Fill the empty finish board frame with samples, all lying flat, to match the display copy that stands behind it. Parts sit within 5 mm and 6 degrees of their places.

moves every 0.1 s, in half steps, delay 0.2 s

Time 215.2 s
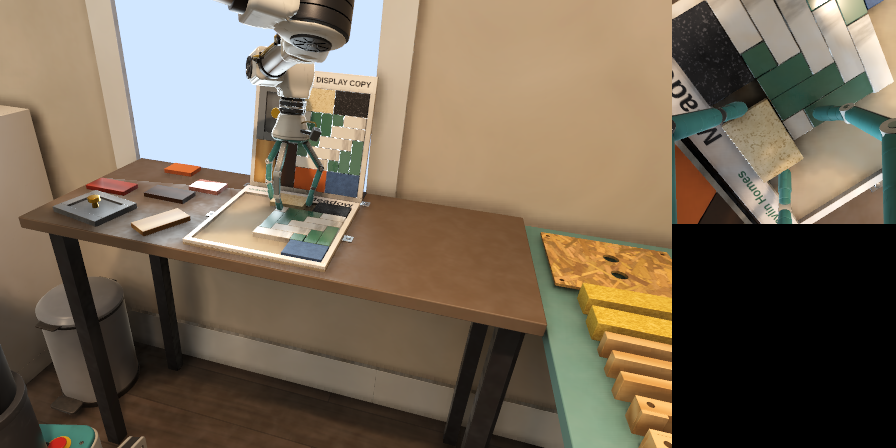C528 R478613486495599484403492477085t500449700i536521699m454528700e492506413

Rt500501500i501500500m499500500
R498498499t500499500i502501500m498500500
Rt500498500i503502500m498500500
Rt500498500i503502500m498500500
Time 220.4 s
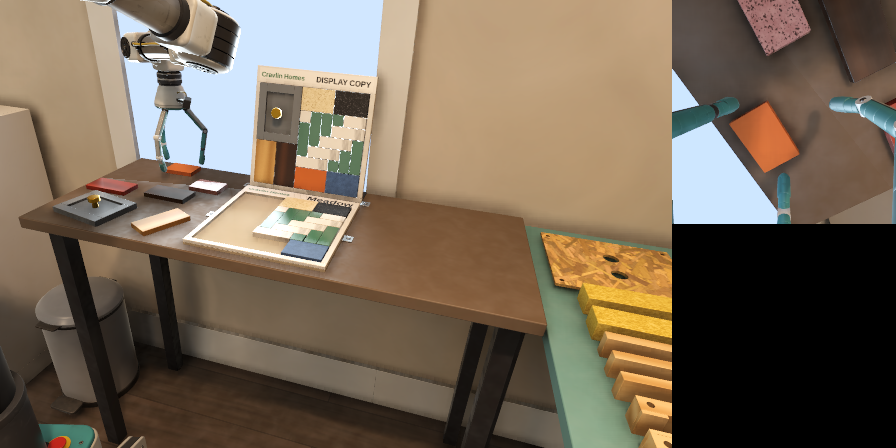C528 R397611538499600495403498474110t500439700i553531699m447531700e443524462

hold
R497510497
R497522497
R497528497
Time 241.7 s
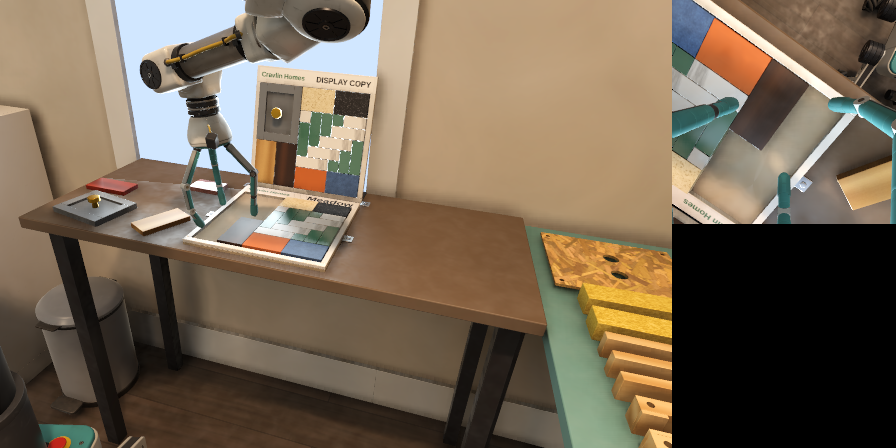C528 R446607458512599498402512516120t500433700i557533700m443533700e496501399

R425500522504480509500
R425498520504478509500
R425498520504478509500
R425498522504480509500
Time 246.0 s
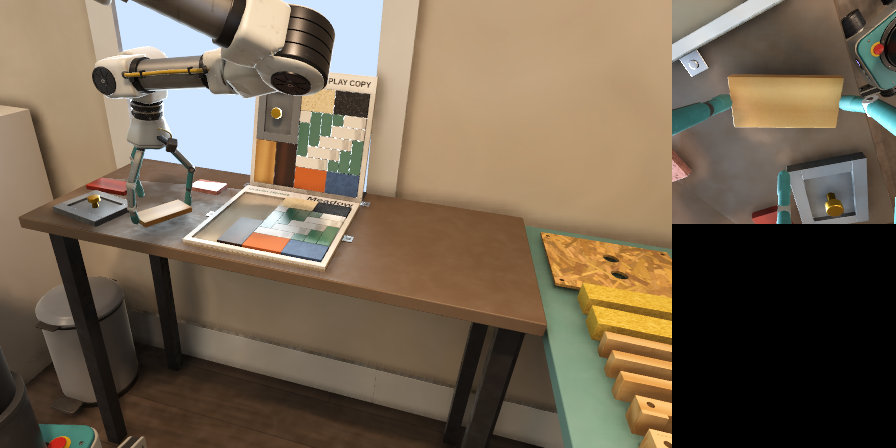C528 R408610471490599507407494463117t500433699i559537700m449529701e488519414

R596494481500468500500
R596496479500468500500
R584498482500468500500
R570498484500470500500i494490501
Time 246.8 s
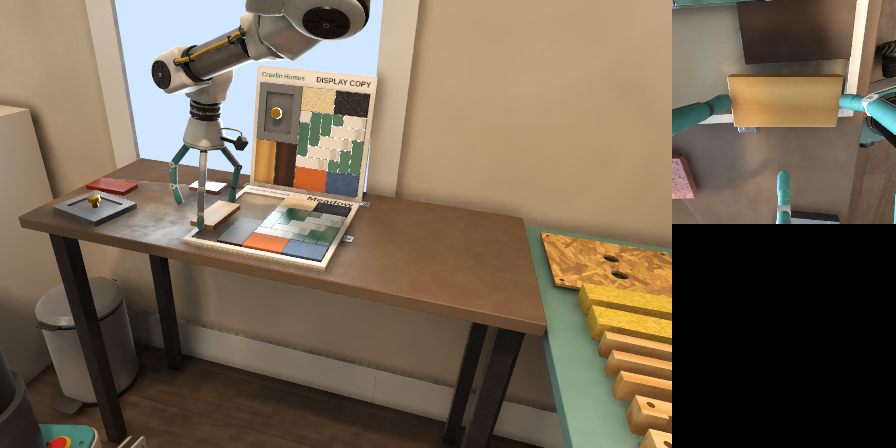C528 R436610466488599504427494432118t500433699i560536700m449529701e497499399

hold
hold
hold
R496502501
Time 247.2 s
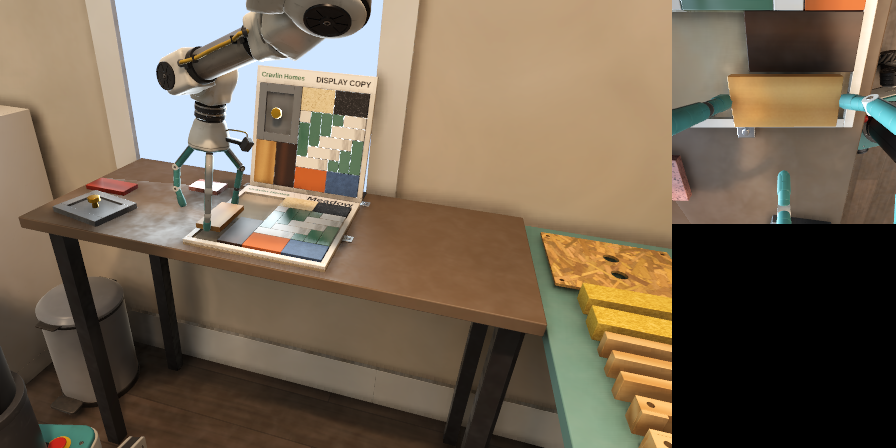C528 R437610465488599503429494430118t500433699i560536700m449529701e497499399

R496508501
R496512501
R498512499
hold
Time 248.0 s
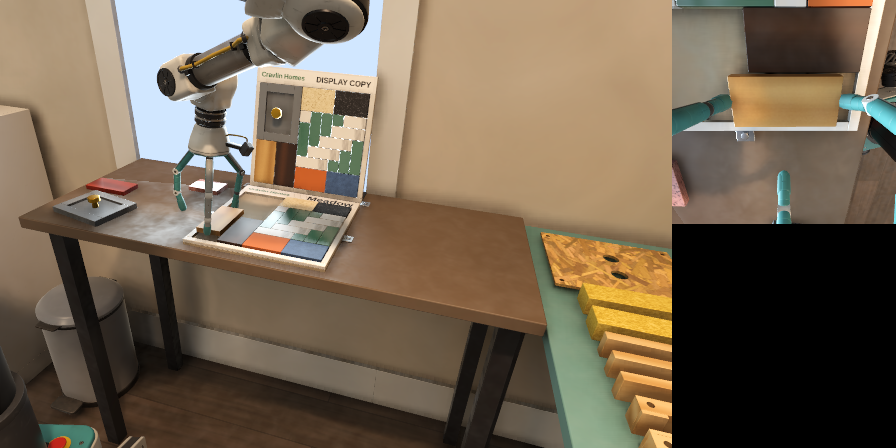C528 R437613466488599503429494430118t500433699i560536700m449529701e497501400

R498510499t500505501i494493501
R498506499t500502500i498498500
Rt500499500i501500500
Rt500499500i501501500m499501500
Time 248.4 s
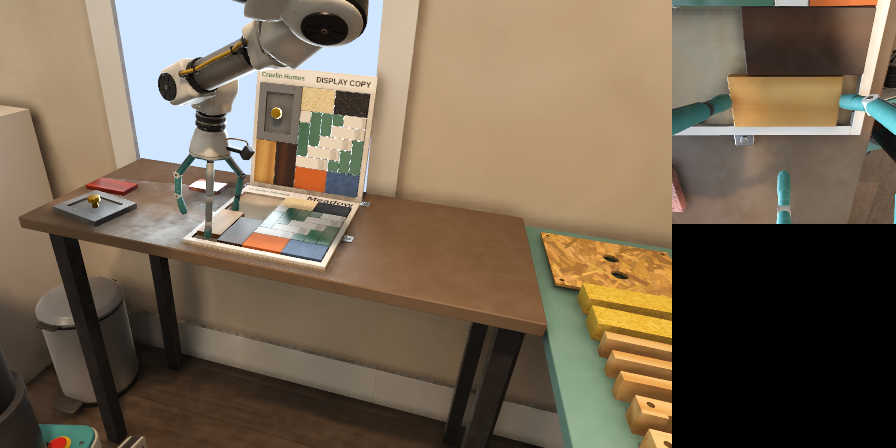C528 R437615466488599503429494430118t500432700i560536700m449529701e496502400

Rt500498500i502501500m498501500
Rt500498500i502501500m497502500
Rt500495500i505502500m493504500
Rt500496500i504501500m489506499
Ri502500500
Ri499498500
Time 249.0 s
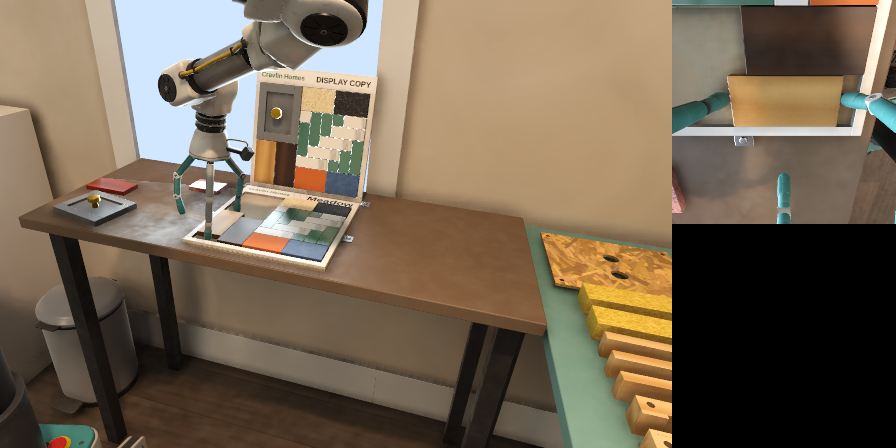C528 R437615466489599503429494430132t500426699i565539700m442534700e496502400

R498496499i498498500
R496488499491500504500m499501500
R491482498481500507500
R490482492483500505500
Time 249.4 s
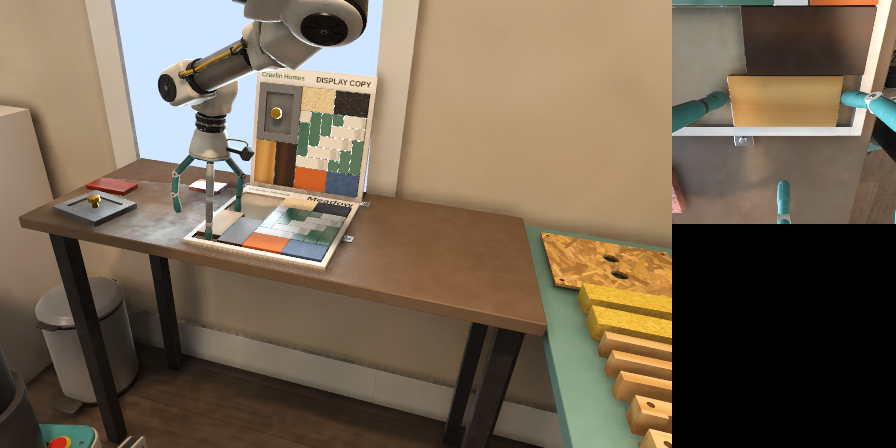C528 R436615466488599502429492430134t500426699i564537700m437536700e496502400

R490490484490500503500
R490496478
R492498477
R493500481
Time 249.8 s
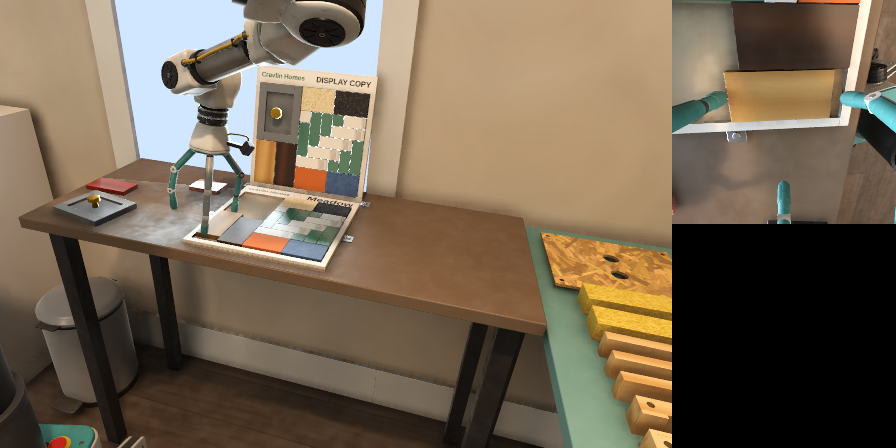C528 R435613463485599494429485431135t500426699i564537700m437537700e496502402

R496500485
hold
hold
R497498497
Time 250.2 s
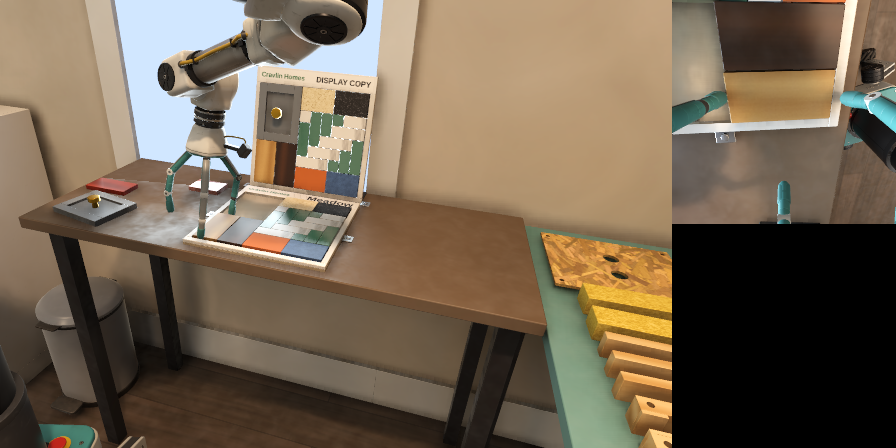C528 R434613461485599494429485431135t500426699i564537700m437537700e496501401

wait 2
R498490501t500501500
R499482502
R499470502
R494464502t500503500i498499500m502499500
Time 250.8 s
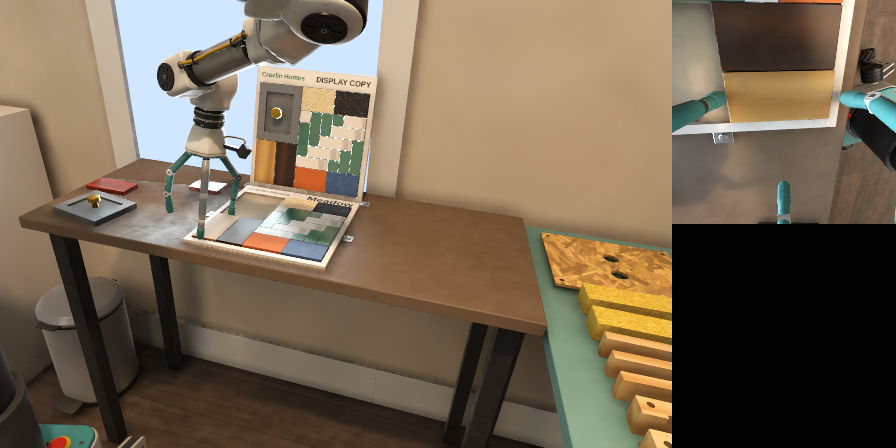C528 R434612461485599494429485431135t500426699i564537700m437537700e496501400

R486464502501502498500t500509500i493496500m507496500
R474470505t500513500i490494500m510494500
R463482508501504496500t500513500i490494500m510494500
R453492510t500513500i490494500m510494500
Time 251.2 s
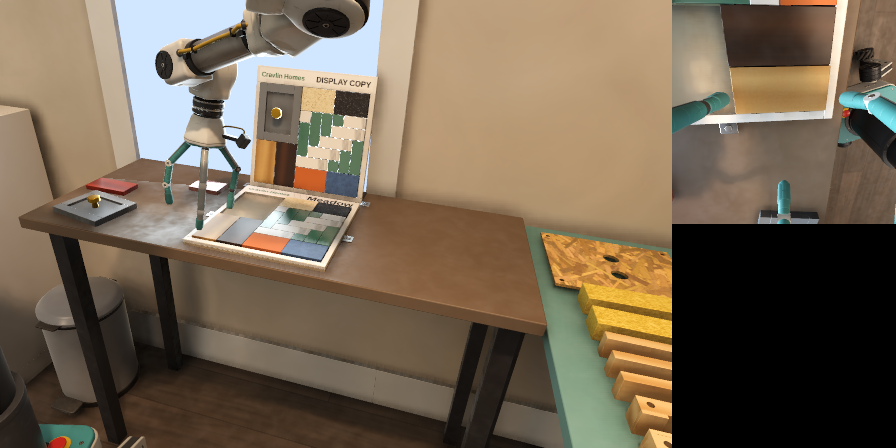C528 R433607461486599495428486432124t500433699i560535700m441534700e497499400

R447498512499504496500t500513500i490494500m510494500e486530535
R443500513501504498500t500512500i490494500m510494500e483530538
R444500515501504496500t500512500i490494500m510494500
R443500513501504496500t500512500i490494500m510494500
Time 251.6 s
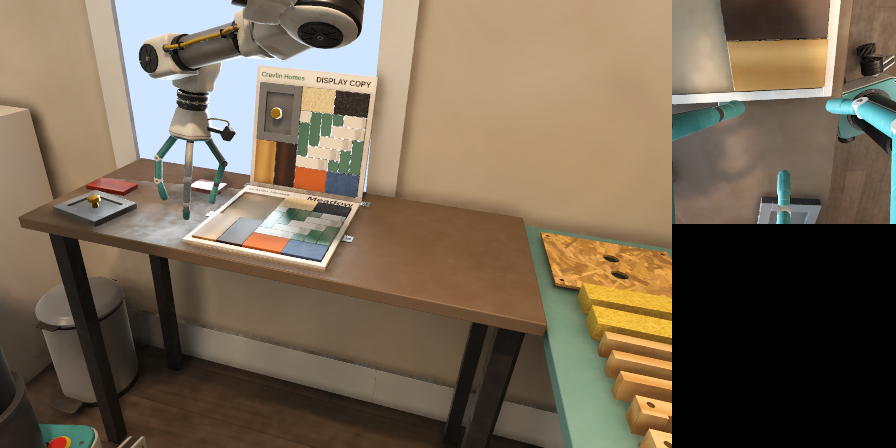C528 R425605464488599495426487433092t500450699i547527700m454527700e494505406

R443500513501504498500t500512500i490494500m510494500
R443500513501504498500t500512500i490494500m511494500
R441498513501504498500t500510500i490494500m511494500
R441498513501504496500t500505500i490494500m509495500
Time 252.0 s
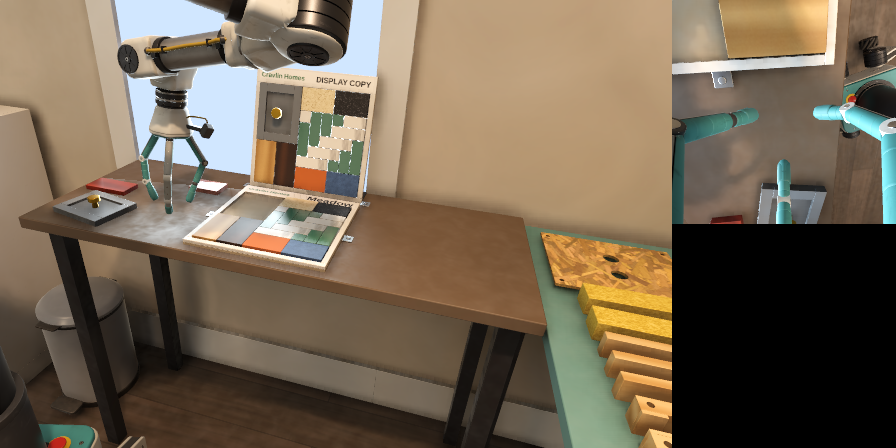C528 R415606466490599496425489435062t500466699i534520700m466519700e490512414

R441500513501504496500t500502500i495498500m505497500
R443500513501504496500i499500500m501499500
R443500511501506498500t500506499i495497498m506496498
R443500511501504498500t500501500i499499500m501500500
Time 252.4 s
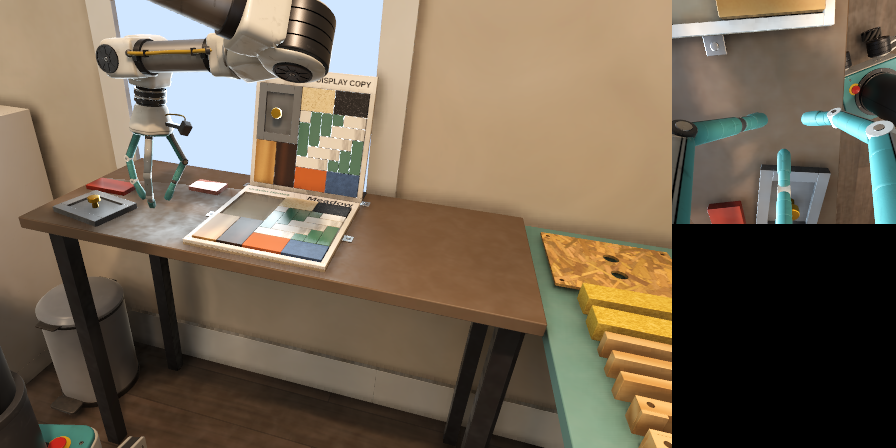C528 R405606469492600496423491437042t500473699i524514700m476514700e484520422

R443500513501504498500i499499500
R441500513501504496500t500497501
R441500513501504496500
R441500513503504497500
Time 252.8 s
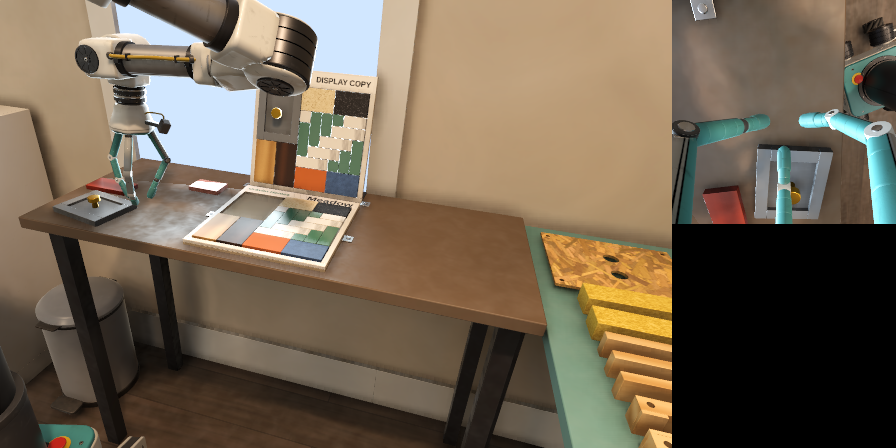C528 R395607472493600497421493439039t500475699i523513699m478513699e477526429

R443498513503504497500
R443500513501504498500
R441500513501504496500
R443500513501504496500
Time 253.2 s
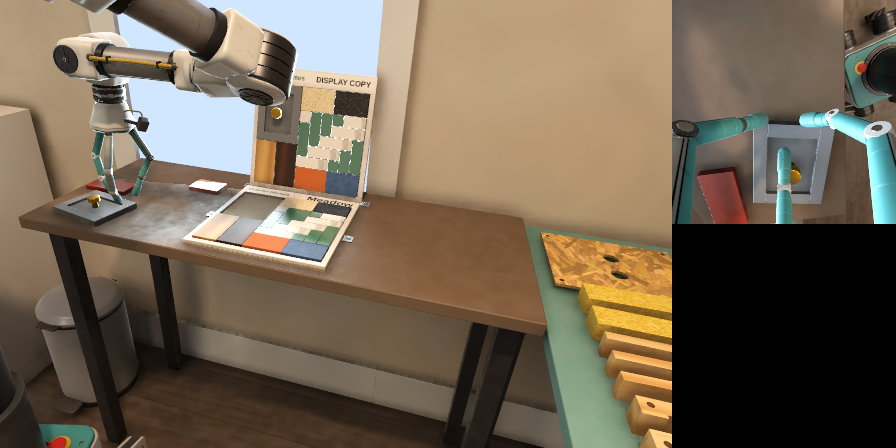C528 R385607475496600498419496441040t500474700i523513699m478513700e468531436

R445500512501504498500
R449498511501504498500
R455498510501504498500
R462498506503504497500
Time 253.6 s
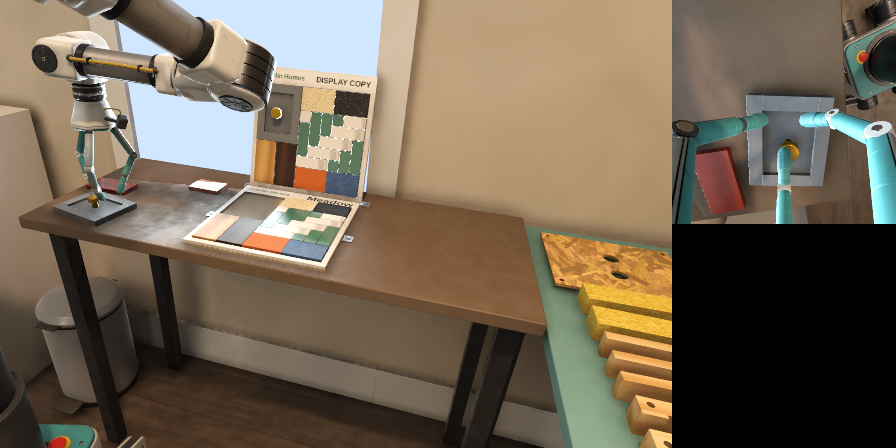C528 R375607477498600499418497443040t500474700i523513699m478513700e459536442

R472498503503504497500
R482498503
hold
R496498499
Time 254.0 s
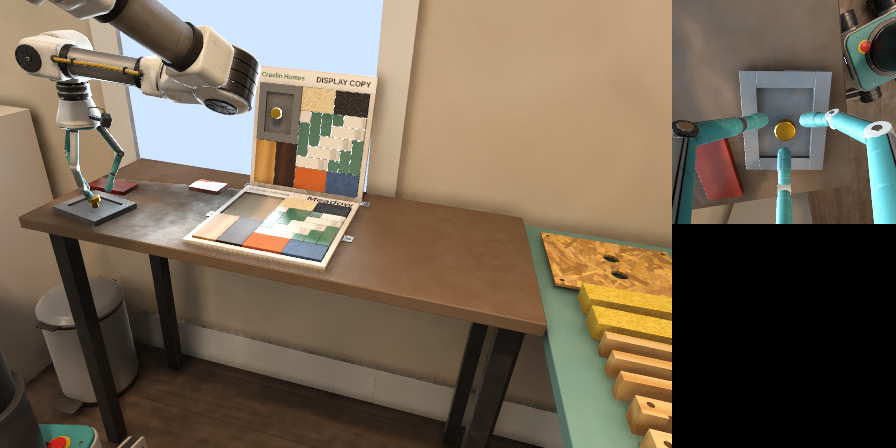C528 R369607479500600500416500445040t500474700i523513699m478513700e454538445

hold
hold
R497506497
R498512499
R498518499
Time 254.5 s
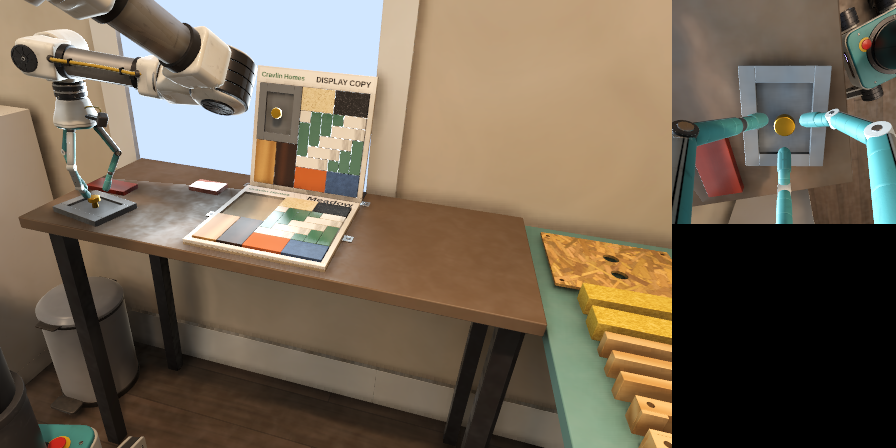C528 R369608479500600500416500445040t500474700i523513699m478513700e453538445

R499520498
R499518496
R498512499
R498504499
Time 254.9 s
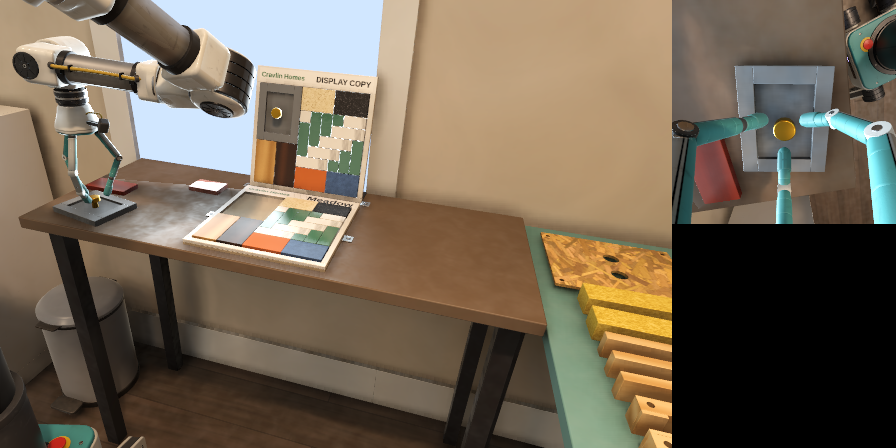C528 R369611479500600500416500445040t500474700i523513699m478513700e453539444

R498500499
hold
Rt500506500i496498500m505497500
Rt500512500i491495500m510494500
Rt500513500i490494500m510493500
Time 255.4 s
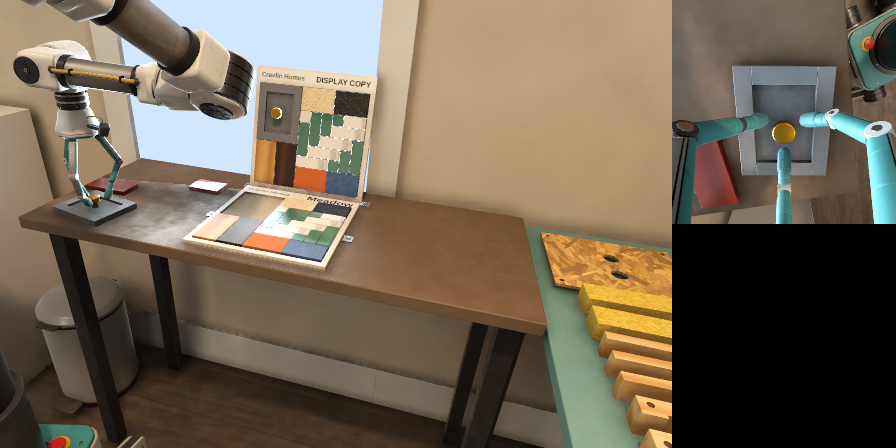C528 R369612479500600500416500445038t500475700i522513699m478513700e453539444

Rt500506500i492495500m504497500
Rt500502499i499499500m502498499
Rt500506497i494497497m508495496
Rt500508497i493496497m509494496
Rt500506498i494497497m507496497
R498494499i494497498m507496498
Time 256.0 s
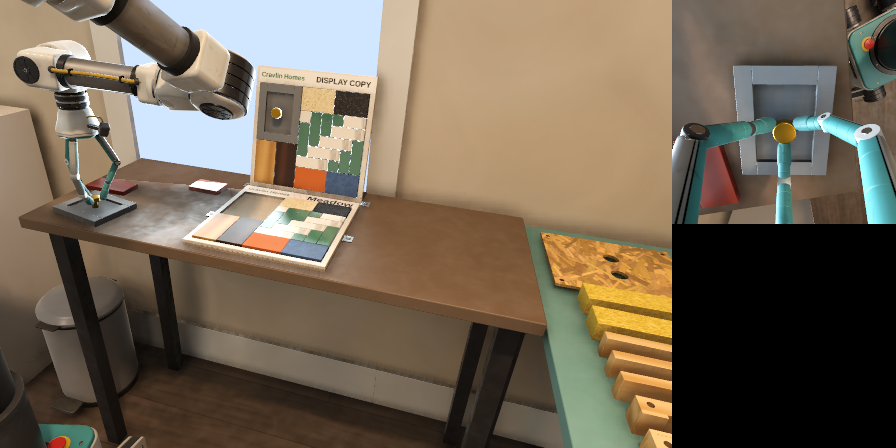C528 R369612479500600500416500445021t500484699i515509699m485509699e453539444

R498486499
R499476498500504500500i494496498m507495498
R504466499499506498500
R518464499499516498500
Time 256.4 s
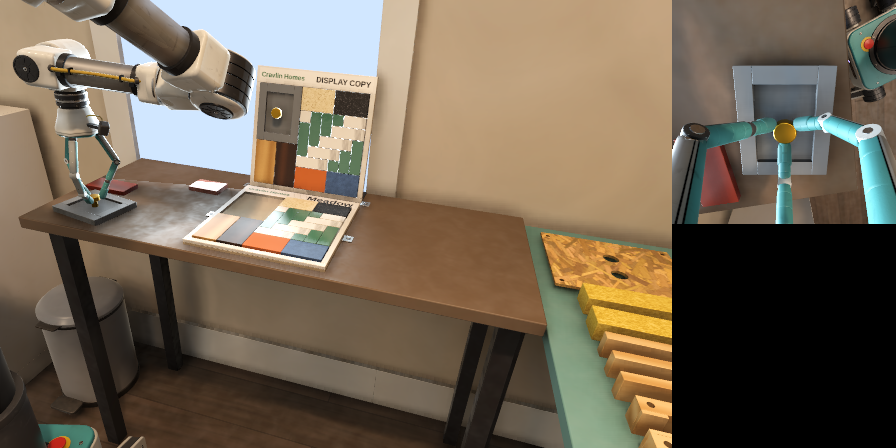C528 R369611479500600500416500446021t500484699i515509699m485509700e453539444

R535468501500526500500t500506498i493496498m508494497
R561478503500536500500t500507498i492495497m509494497
R582486506500540500500
R601494509500544500500
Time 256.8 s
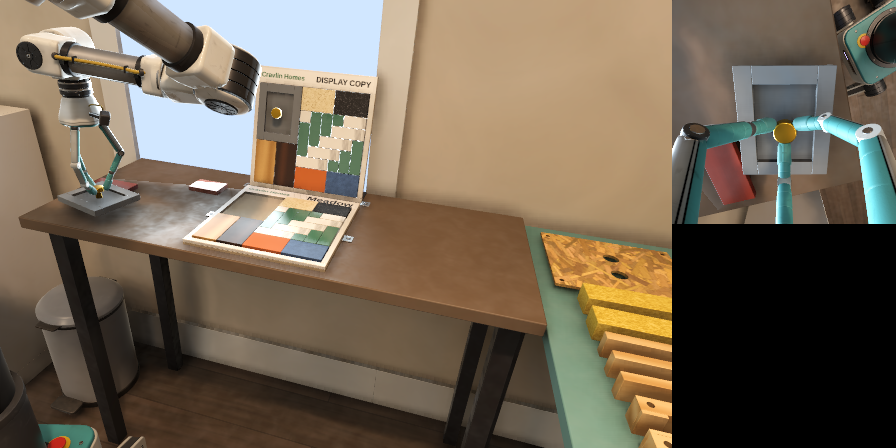C528 R375605480500600500409500459021t500484699i515509699m485509700e458536442

R612496510500544500500e580460444
R618498509500544500500e579454440
R618496511500544500500
R618498509499544498500
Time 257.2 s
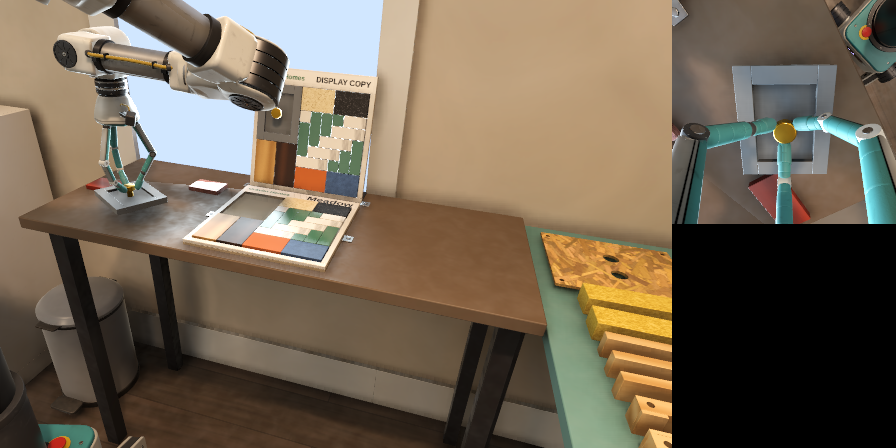C528 R395605482500600500401500485021t500484699i515509699m486509700e472530433

R618496509499544498500
R618496509499544498500
R618496509500544500500
R618496511500544500500
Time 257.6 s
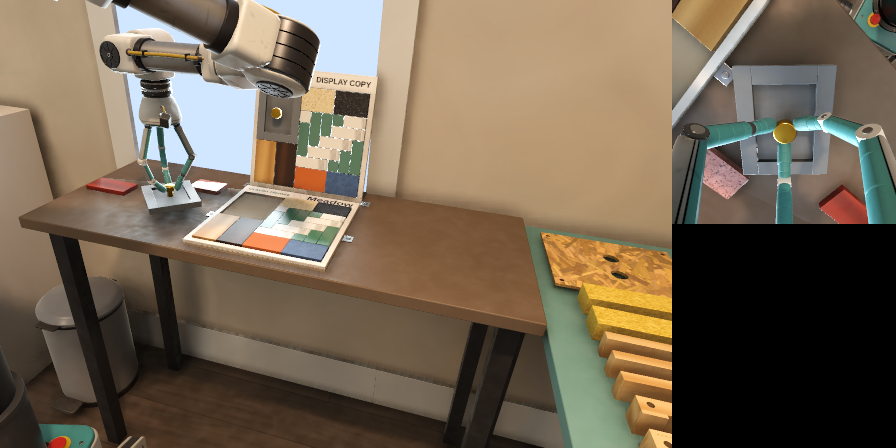C528 R417605484500600500401500513021t500484699i515509699m486509700e483522422

R618496511502544499500
R614498510500544500500
R610496509499544498500
R597496508499544498500
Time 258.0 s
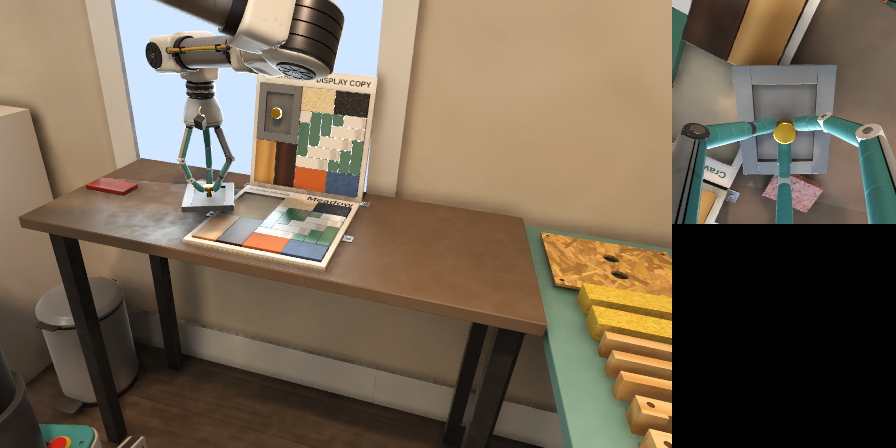C528 R438605486500600500408500540021t500484699i515509699m486509700e490513412

R582496506502544499500
R563498504502542499500
R544502501502536499500
R523504500499524498500
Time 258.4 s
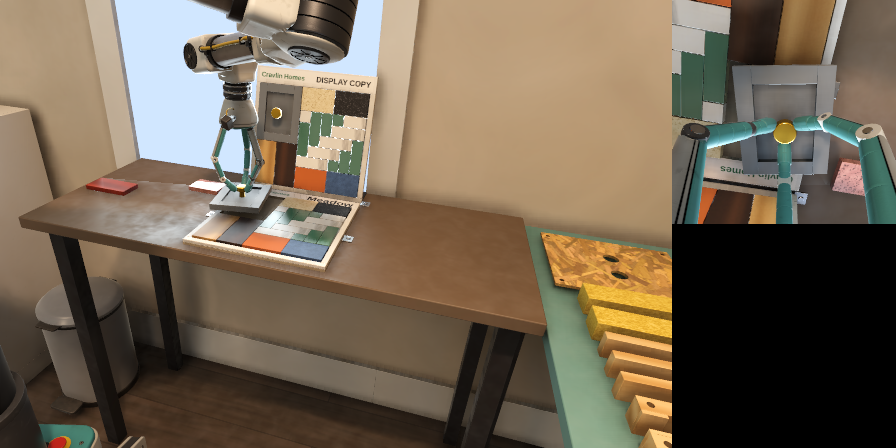C528 R455605487500600500423500564021t500484699i515509699m486509700e493508407

hold
R502498499500504500500
hold
hold
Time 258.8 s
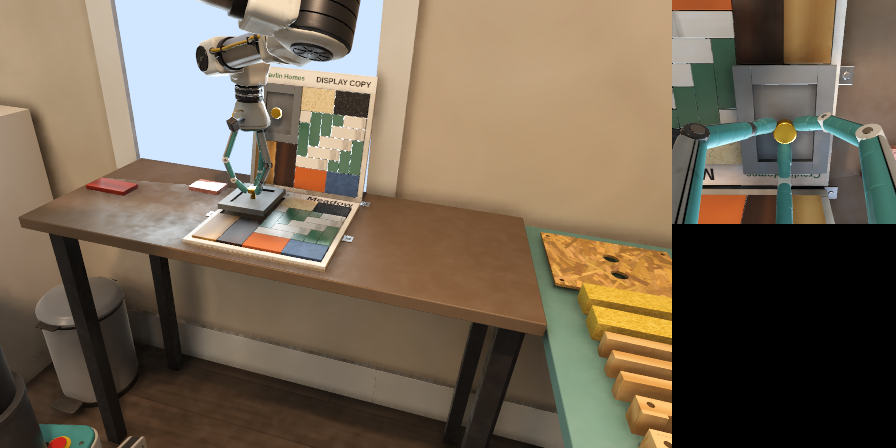C528 R458606488500600500430500572021t500484699i515509699m486509700e493508407

Ri491496497
R498498499
R498502499502502499500
R498508499
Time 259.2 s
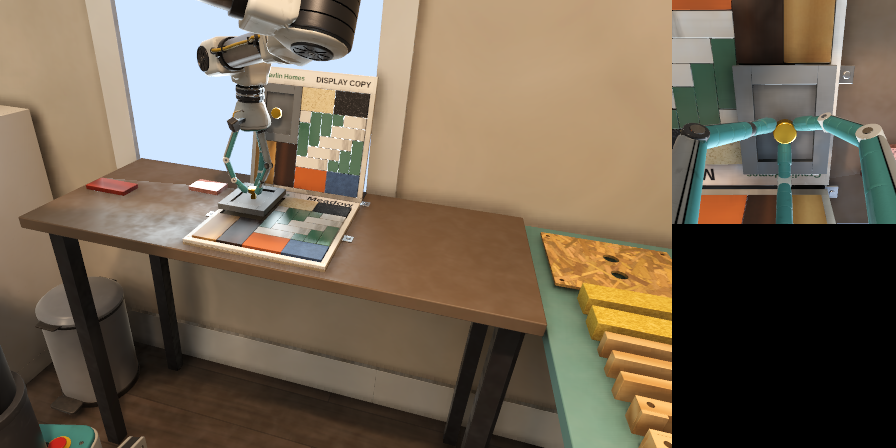C528 R458606488500600500430500572021t500484699i515509699m485509700e493507407

R498510499502502499500
R499508496
R500504494
R500502492
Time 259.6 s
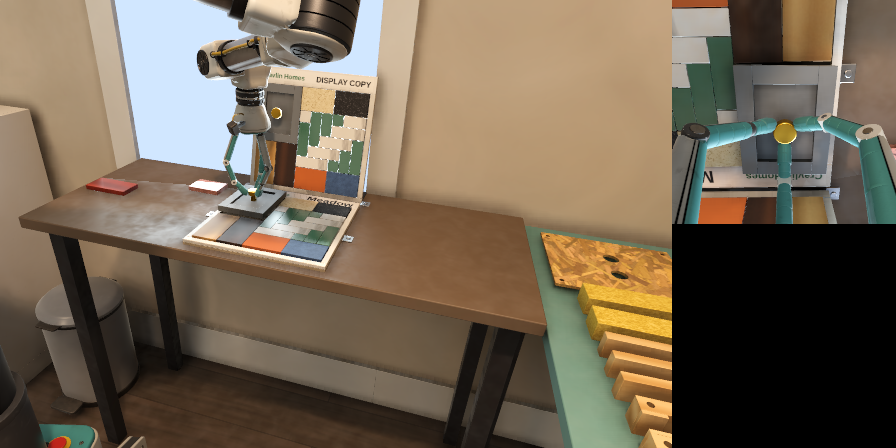C528 R458608488500600501431499573021t500485699i515509699m485509700e493508407

R498504494
R497508497
R498510499
R498508499t500503499i496497498m505497498
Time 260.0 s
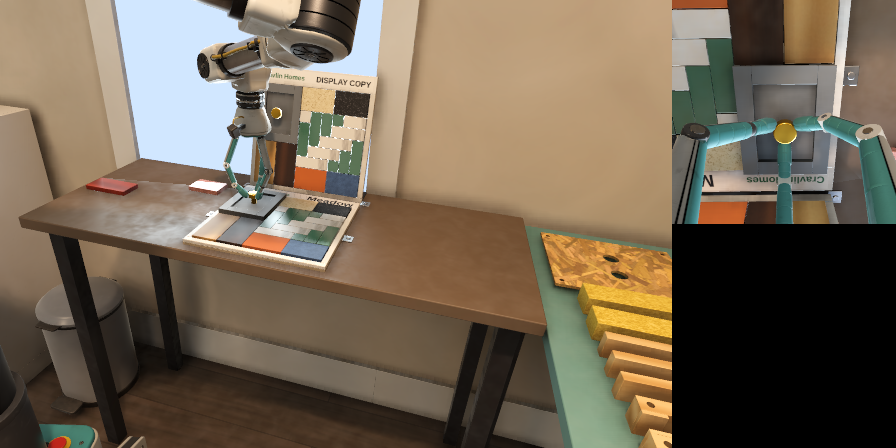C528 R458609487500600501431499573021t500485699i515509699m485509700e493508406

Rt500499500i500500501m501500500
Ri501501500m499501500
Rt500499500i501501500m498501500
Rt500498500i502501500m498501500
Rt500497500i502501500m498501500
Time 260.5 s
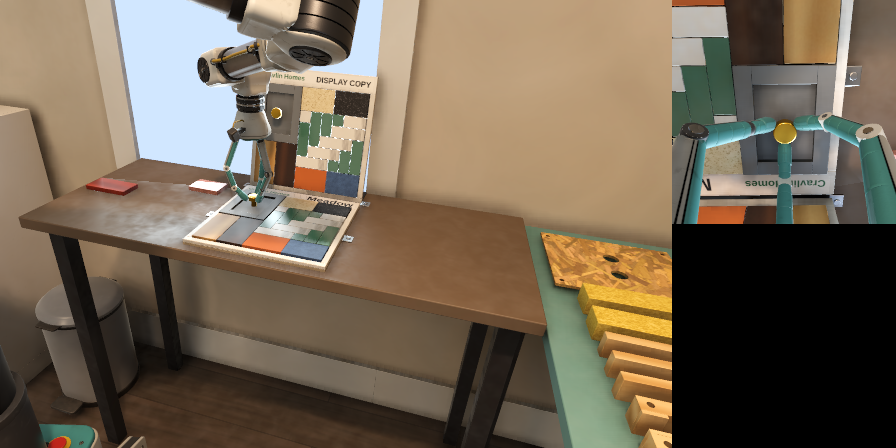C528 R458611487500600501431499573025t500483699i517510699m484510700e493509406

Rt500494500i505503500m495502500
Rt500495500i503502500
Ri502501500
hold
Rt500499500
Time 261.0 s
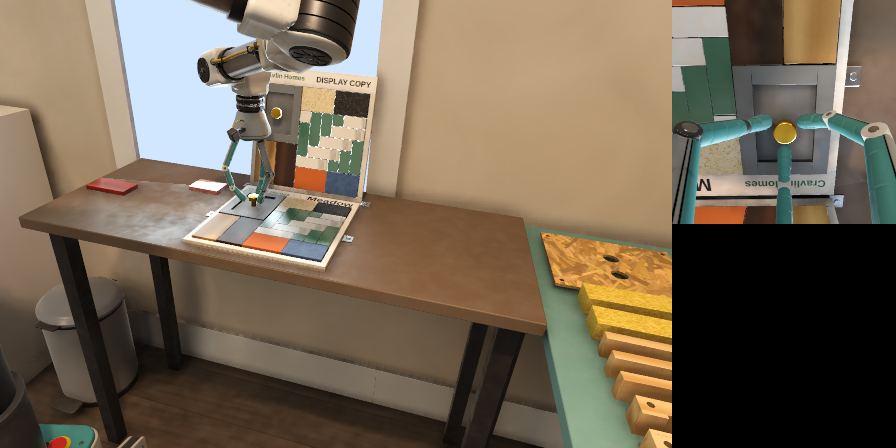C528 R458611487500600501431499573035t500476699i521512699m479512700e493509406

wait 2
R498490499
R497480497
R501470496
R504462493t500497500i503501500m498501500
R511454485t500492500i508504500m493504500
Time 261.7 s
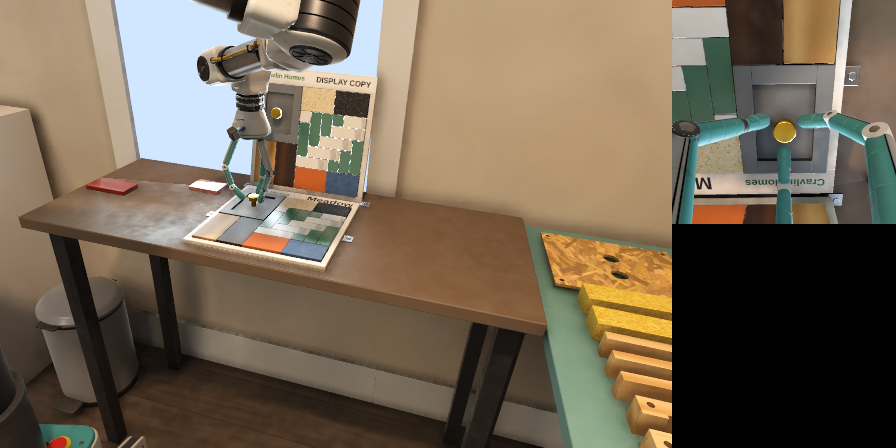C528 R458609487500600501431499573036t500475699i521512699m479512700e494508406

R519448477t500489500i510506500m490506500
R532444463
R539442453
R548432446
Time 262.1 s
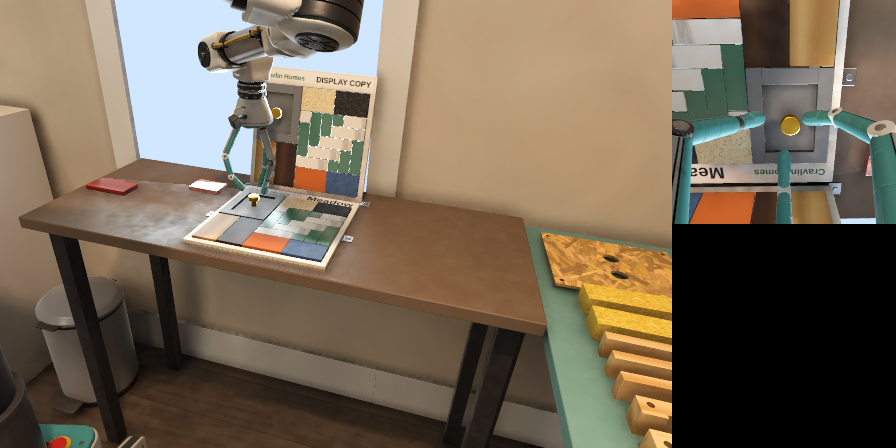C528 R461601484500600501431499573055t500466700i529517699m471517700e496500401

R551428443
R553444443
R551472443498500501500
R551492443
